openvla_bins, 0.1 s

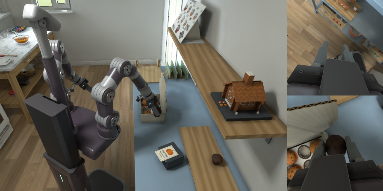R 98 108 1340, 48 76 45, -13 57 -81, 54. L -419 -44 1549, 48 48 74, 55 49 -67, 38. Base. Camera 997, 0 -82 -58

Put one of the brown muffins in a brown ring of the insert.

128 117 144 129 123 125 143 128 128 128 128 128 128 103 128 128 128
